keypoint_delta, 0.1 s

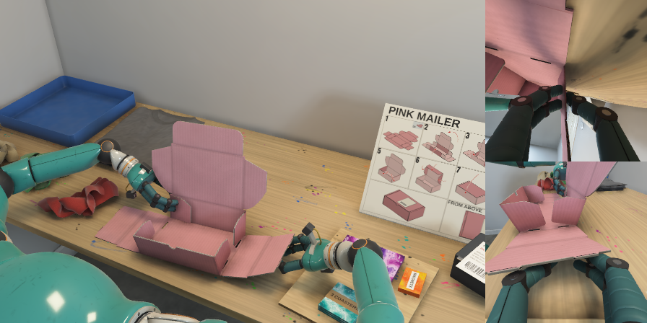R 55 915 919, -72 46 52, 57 -4 82, 21, tips 0 -20 146, 12 19 146, -12 18 146. L -222 906 1119, 78 48 -41, 37 19 91, 0, tips 0 5 145, 12 -11 146, -12 -12 143. Base. Camera 954, -2 57 82, 100 4 0

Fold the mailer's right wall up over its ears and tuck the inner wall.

R485486499490501487518503519t500491500i500517499m500509500 L499508500500503503497501495t500479488i500524488m500514494 B500500500
